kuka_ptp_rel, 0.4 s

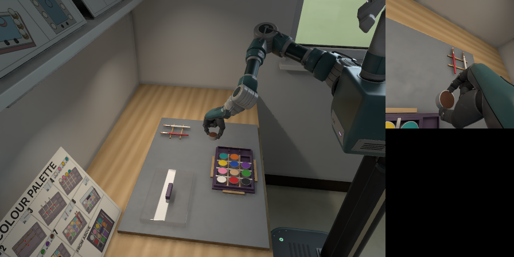R joints 104 40 -119 122 -128 80 -65, 508 -113 110, 1 0 -100, 91 -42 1, 18, tips 15 24 124, 14 69 125, 7 45 63, -10 43 56, -22 42 51. Torso joints 631. Base. Camera 475 836 798, 10 -81 -57, -99 -13 1

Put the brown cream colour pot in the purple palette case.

PTP_REL {A1 -4.44, A2 -7.79, A3 1.75, A4 9.52, A5 4.15, A6 15.05, A7 24.32}
GRIP(2.3)
SET_torso({t1 2.0})
